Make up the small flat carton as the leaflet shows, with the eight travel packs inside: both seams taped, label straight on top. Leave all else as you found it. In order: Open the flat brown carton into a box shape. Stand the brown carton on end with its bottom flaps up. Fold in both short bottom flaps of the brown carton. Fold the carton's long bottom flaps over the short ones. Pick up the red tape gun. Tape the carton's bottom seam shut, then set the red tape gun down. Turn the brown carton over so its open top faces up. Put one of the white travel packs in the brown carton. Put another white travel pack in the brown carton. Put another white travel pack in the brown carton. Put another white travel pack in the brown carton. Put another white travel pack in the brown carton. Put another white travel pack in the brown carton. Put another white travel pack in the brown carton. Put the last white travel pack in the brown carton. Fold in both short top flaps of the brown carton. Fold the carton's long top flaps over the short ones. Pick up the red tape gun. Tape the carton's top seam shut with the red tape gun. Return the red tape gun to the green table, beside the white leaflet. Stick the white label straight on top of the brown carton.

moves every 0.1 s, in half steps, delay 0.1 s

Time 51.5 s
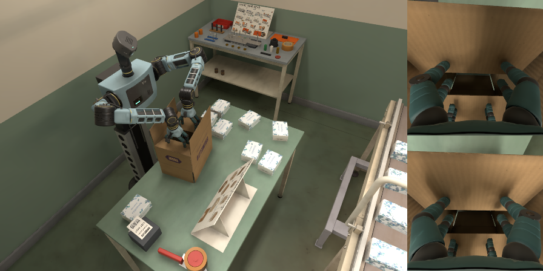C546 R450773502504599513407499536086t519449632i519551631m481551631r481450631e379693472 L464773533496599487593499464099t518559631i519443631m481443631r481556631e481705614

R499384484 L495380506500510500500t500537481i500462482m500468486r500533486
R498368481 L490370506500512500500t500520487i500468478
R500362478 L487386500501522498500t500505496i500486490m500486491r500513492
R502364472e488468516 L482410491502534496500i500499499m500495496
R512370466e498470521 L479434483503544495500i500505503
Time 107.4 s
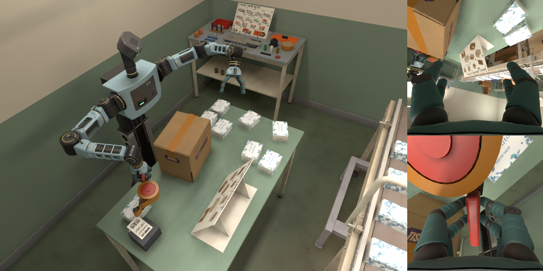C546 R407787450498599512401500487015t518482631i519513630m481514629r481483630e333724458 L531730555490575435598518506109t518563631i519437631m481437631r481563631e485711647

hold
hold
hold
hold
hold
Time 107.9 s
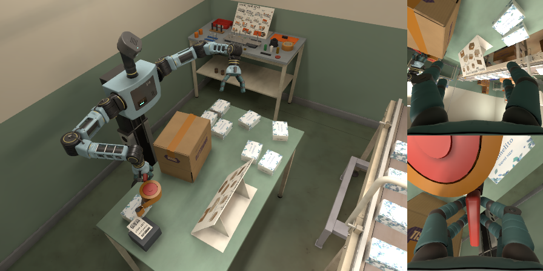C546 R408786451498599512401500486015t518482631i519513630m481514629r481483630e334724458 L530729557491575434598518507109t518563631i519437631m481437631r481563631e485711646

hold
hold
Rm500460470
hold
hold
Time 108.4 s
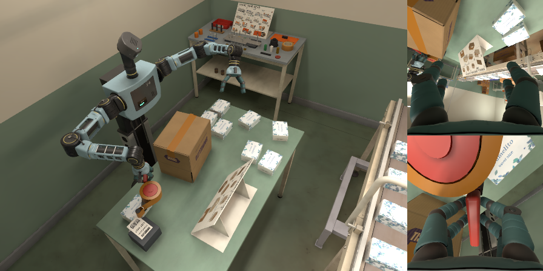C546 R408786450498599512401500486015t518482631i519513630m481514629r481483630e334724458 L531730556491575435598518507109t518563631i519437631m481437631r481563631e485711646

hold
hold
R539506484
R581516466
R615526452498502499500
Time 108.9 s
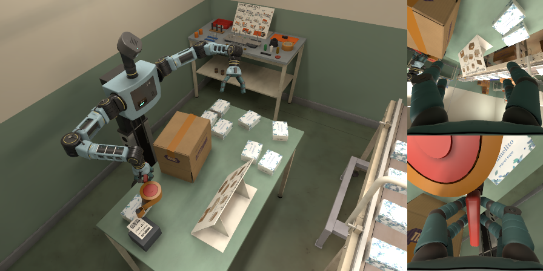C546 R410787449498599512401500486015t518483631i519513630m481514629r481483630e339723456 L530729556491575435598518507109t518563631i519437631m481437631r481563631e485711646

R631532446
R634534445
R627536449495502496500
R601550467e621514508
R570570485
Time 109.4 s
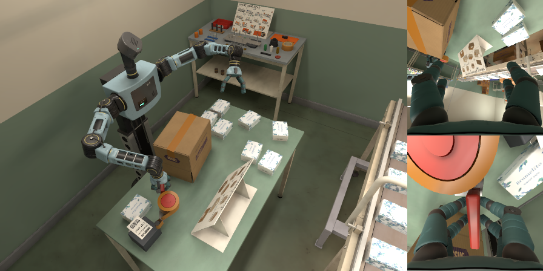C546 R435794438497599513401499487015t518482631i519513630m481514629r481483630e367724454 L531730556491575435598518507109t518563631i519437631m481437631r481563631e485711646

R537592502
R515606514
R504610520
R499604520
R497588514
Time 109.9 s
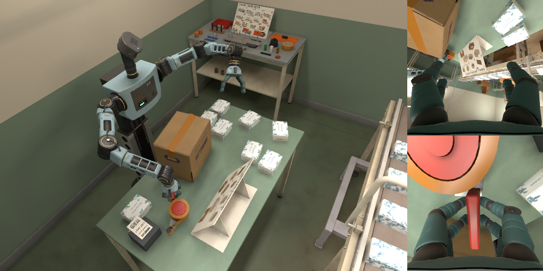C546 R442813439498599513401500488015t518482631i519513630m481514629r481483630e376731456 L531730556491575435598518507109t518563631i519437631m481437631r481563631e485711646

R496570509t500530483i500457462m500460471
R496552505
R496538503
R496524503
R497516501502500501500t500524489i500465475m500468481r500537477
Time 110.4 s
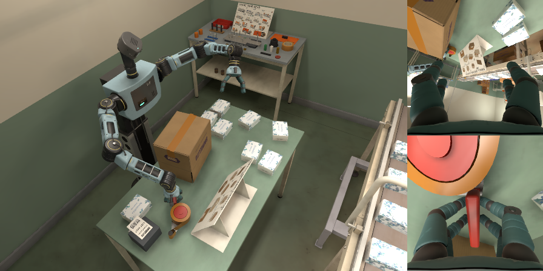C546 R442826440499599511401500488015t518482631i519513629m481514629r481482631e378736457 L531730557491575435598518507109t518563631i519437631m481437631r481563631e485711646

Rt500508497i500486494m500488495r500514494
Rt500499500i500501500m500501500r500499500
Rt500497500i500503500m500502499r500497500
R497500501503500499500t500495500i500504500m500504499r500495500
Rt500487500i500515501m500514500r500487500
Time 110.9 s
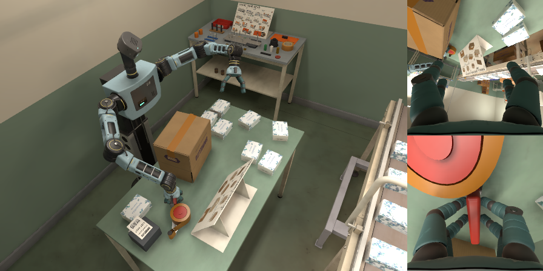C546 R442828440498599511401500488020t518480631i519516630m481517630r481480631e379737457 L531730557491575435598518507109t518563631i519437631m481437631r481563631e485711646

Rt500490500i500515501m500515501r500489500
Ri500511501m500510501r500493500
R499498502t500499500
hold
hold
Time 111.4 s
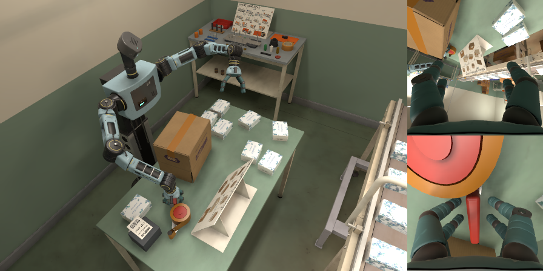C546 R442828440499599512401500488045t518469631i519530631m481530631r481470631e378737457 L531730557491575435598518507109t518563631i519437631m481437631r481563631e485711646

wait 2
Rm500501500
R497494501
R497474501
R497450501
R497432501
R497428501
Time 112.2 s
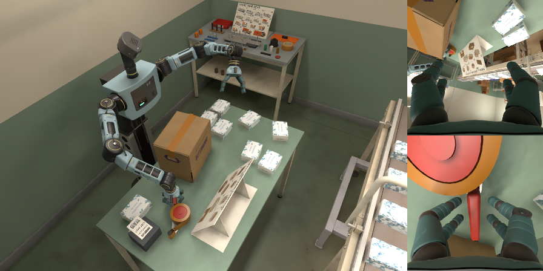C546 R442823440499599512401500488045t518469631i519530631m481531631r481470631e376734456 L531730556491575435598518507109t518563631i519437631m481437631r481563631e485711646

R496446503
R497468501
hold
hold
hold
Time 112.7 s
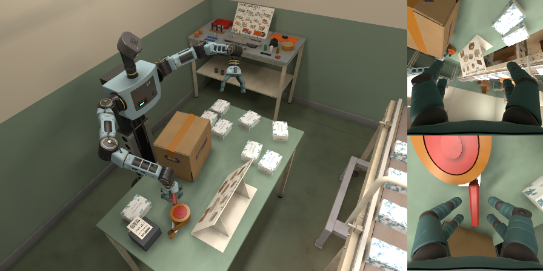C546 R442815440499599512401500488045t518469631i519530631m481531631r481470631e374732455 L531730557491575435598518507109t518563631i519437631m481437631r481563631e485711646

hold
R502460479 L475528506490512502500t500505499i500495499m500495499r500505499
R504424455t500494500i500507500m500506500r500494500 L456560508478524505500
R503406453507502499500t500482500i500519500m500518500r500482500 L439586510471532506500i500496499
R499410466516506499500t500471500i500529500m500529500r500471500 L433594514465536507500
